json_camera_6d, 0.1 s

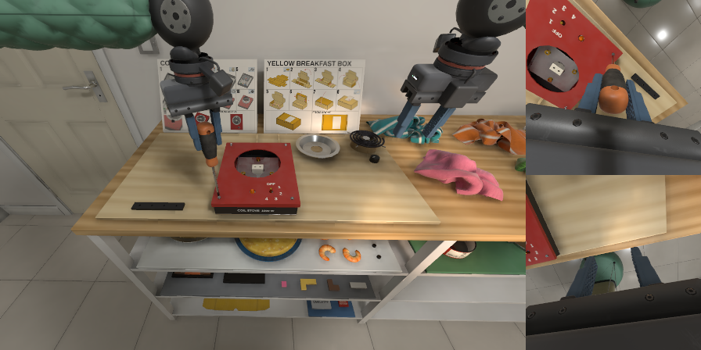R 307 -90 424, 1 65 76, 100 1 -1, 50. L -114 -71 433, 1 77 64, -88 31 -36, 32. Base. Camera 476, 0 -75 -66
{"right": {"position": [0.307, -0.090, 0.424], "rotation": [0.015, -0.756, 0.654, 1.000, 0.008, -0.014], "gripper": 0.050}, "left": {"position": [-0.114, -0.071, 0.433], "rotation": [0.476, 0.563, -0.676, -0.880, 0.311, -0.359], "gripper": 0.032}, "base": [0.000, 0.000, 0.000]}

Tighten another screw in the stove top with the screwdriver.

{"right": {"position": [0.307, -0.090, 0.424], "rotation": [0.015, -0.756, 0.654, 1.000, 0.008, -0.014], "gripper": 0.050}, "left": {"position": [-0.115, -0.070, 0.434], "rotation": [0.798, 0.386, -0.463, -0.603, 0.526, -0.600], "gripper": 0.023}, "base": [0.000, 0.000, 0.000]}
